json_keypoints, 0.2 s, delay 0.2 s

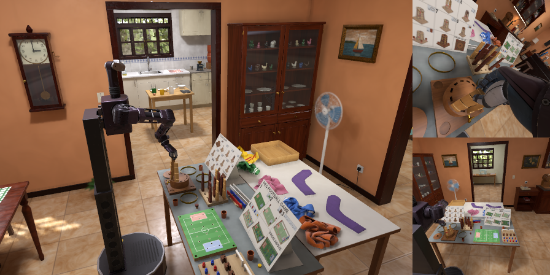R 394 57 217, 2 1 -100, 63 -78 0, 7, tips 15 32 104, 18 53 104, 4 51 103, -9 34 56, -18 33 50. Base. Camera 46 -1751 1127, 30 88 -38, 95 -33 -2
{"arm": {"points": [392.1, 56.2, 337.1, 385.3, 68.0, 217.1, 402.4, 47.0, 217.2], "thumb": [14.5, 32.4, 104.3], "index": [18.3, 53.3, 104.4], "middle": [3.5, 50.9, 102.7], "ring": [-8.6, 33.6, 55.8], "little": [-18.1, 33.2, 50.3]}, "base": [0.0, 0.0, 0.000]}

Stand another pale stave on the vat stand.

{"arm": {"points": [399.6, 16.4, 379.1, 386.8, 36.9, 259.2, 418.9, 2.5, 259.1], "thumb": [13.2, 19.6, 104.4], "index": [19.3, 58.6, 105.8], "middle": [4.5, 59.5, 104.6], "little": [-17.8, 32.8, 50.9]}, "base": [0.0, -0.1, 0.000]}
